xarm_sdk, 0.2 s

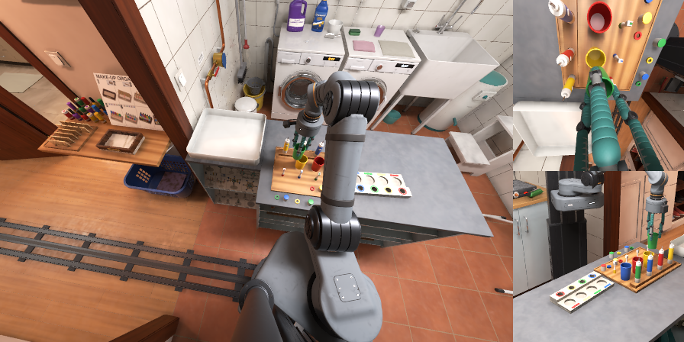R 532 327 173, 0 0 -100, -25 -97 0, 52. Base. Camera -6 207 839, 41 29 -87, 57 -82 0
arm.set_servo_cartesian([531.9, 327.1, 173.2, -180.0, -0.3, -14.8])
arm.set_gripper_position(347)
base.move(0.0, 0.0, 0.0)

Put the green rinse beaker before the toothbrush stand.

arm.set_servo_cartesian([554.6, 268.7, 183.5, -180.2, 0.0, -14.8])
arm.set_gripper_position(326)
base.move(0.0, -0.1, 0.0)
